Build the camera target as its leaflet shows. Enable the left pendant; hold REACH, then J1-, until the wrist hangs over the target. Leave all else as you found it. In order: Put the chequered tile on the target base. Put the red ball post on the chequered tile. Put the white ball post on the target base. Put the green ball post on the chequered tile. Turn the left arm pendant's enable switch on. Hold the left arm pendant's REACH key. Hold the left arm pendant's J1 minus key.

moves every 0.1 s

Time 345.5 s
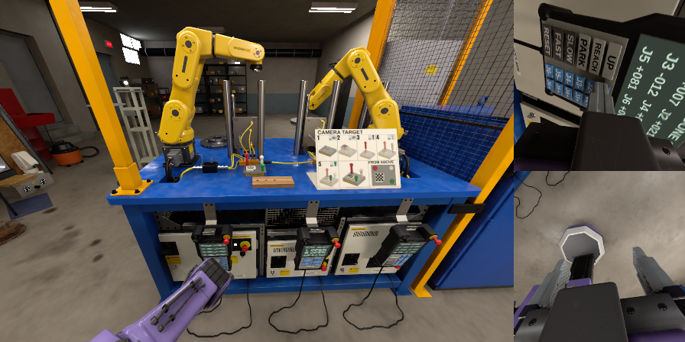C526 R598547280500600500591500458094e591525203 L445712399498532595499405532000e465619315

hold
hold
hold
hold
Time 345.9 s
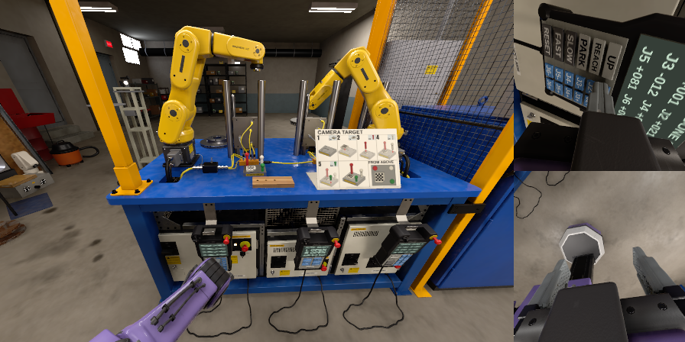C526 R598547280500600500591500458094e591525203 L445712399498532595499405532000e465619315

hold
hold
hold
hold
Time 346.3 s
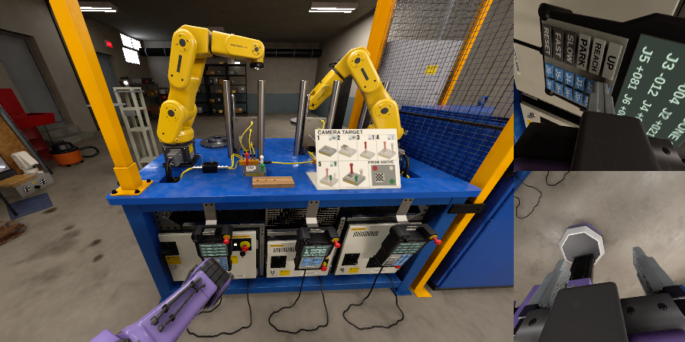C526 R598547280500600500591500458094e591525203 L445712399498532595499405532000e465619315

hold
hold
hold
hold
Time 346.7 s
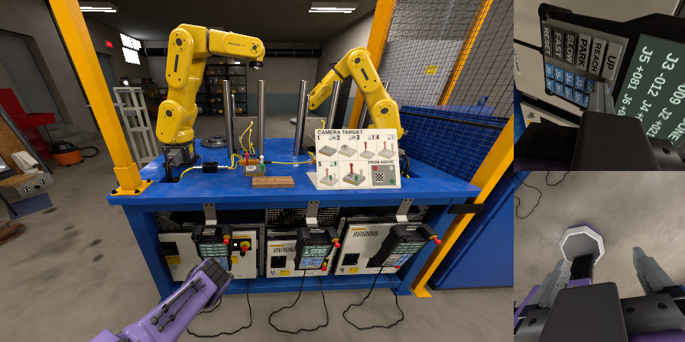C526 R598547280500600500591500458094e591525203 L445712399498532595499405532000e465619315

hold
hold
hold
hold
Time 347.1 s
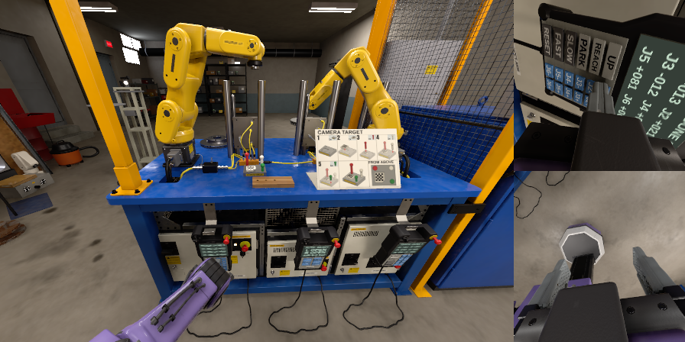C526 R598547280500600500591500458094e591525203 L445712399498532595499405532000e465619315

hold
hold
hold
hold
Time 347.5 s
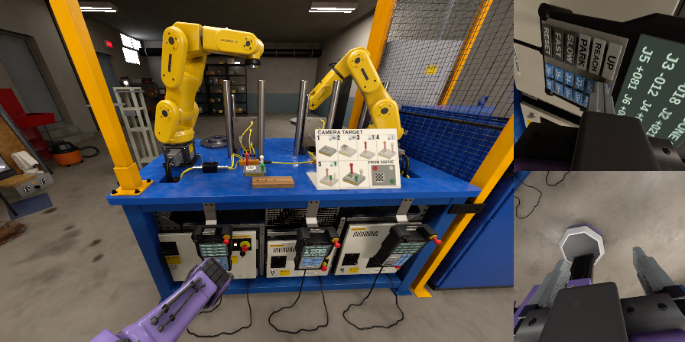C526 R598547280500600500591500458094e591525203 L445712399498532595499405532000e465619315

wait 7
L500501498501500501500
L500502493
L500503487
L500504481500500500510
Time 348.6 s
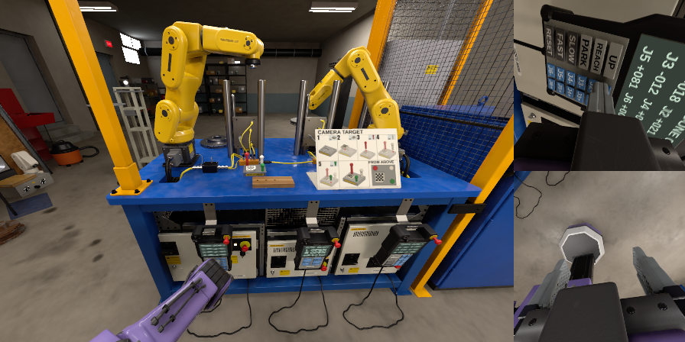C526 R598547280500600500591500458094e591525203 L445713397498531595500405531000e466620315

L500505467500500500506
L501505453500500500528
L502502442e514493498
L502496438501500500540
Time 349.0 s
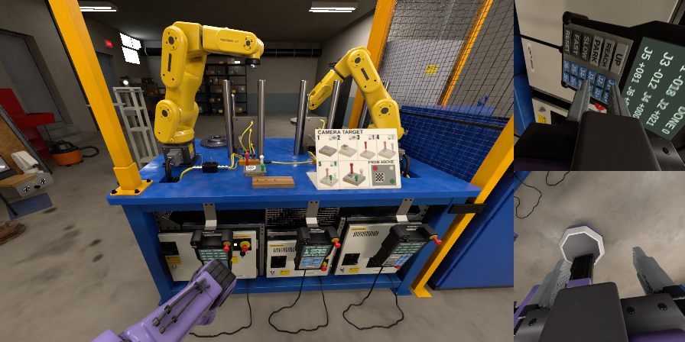C526 R598547280500600500591500458094e591525203 L445714384498532595500405532034e470618314

L502492437501500500532
L502491440
L502493458
L501496477
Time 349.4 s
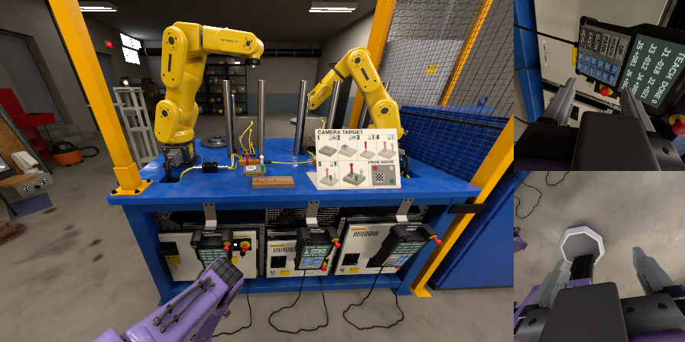C526 R598547280500600500591500458094e591525203 L446712364498531595500405531066e475615313

hold
hold
hold
hold
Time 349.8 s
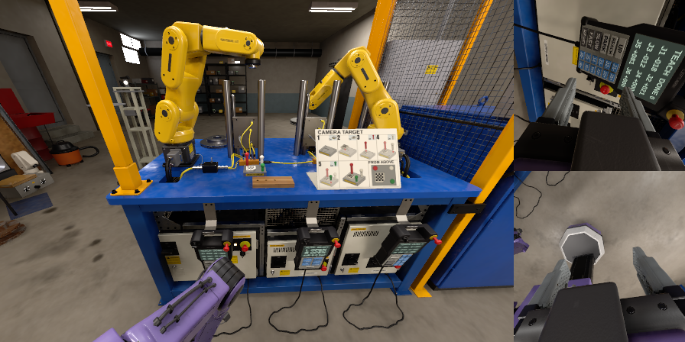C526 R598547280500600500591500458094e591525203 L446711362498531595500405531066e476615312

hold
hold
hold
hold
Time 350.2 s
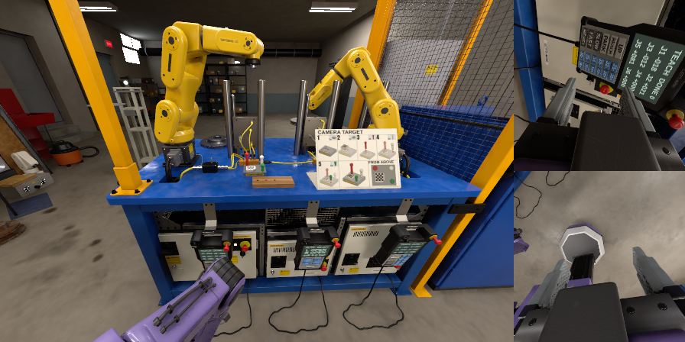C526 R598547280500600500591500458094e591525203 L446711362498531595500405531066e476615312

hold
hold
hold
hold
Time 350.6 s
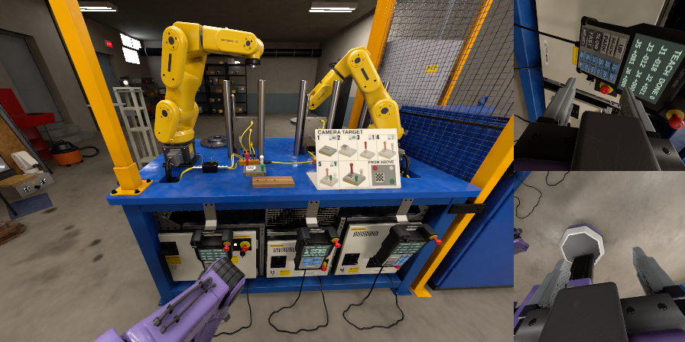C526 R598547280500600500591500458094e591525203 L446711362498531595500405531066e476615312

done
